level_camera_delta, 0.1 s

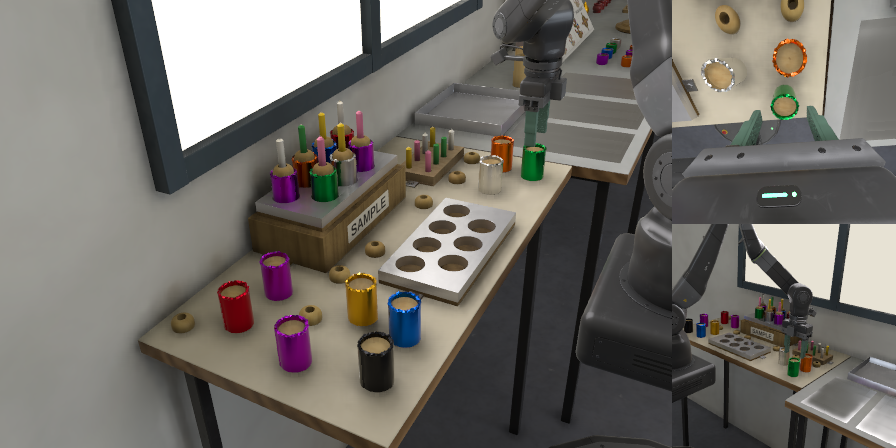R 364 509 1188, 0 100 0, 53 0 85, 64. Base. Camera 607, -3 50 86, 100 7 0

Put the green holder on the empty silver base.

R501512500 B500500500
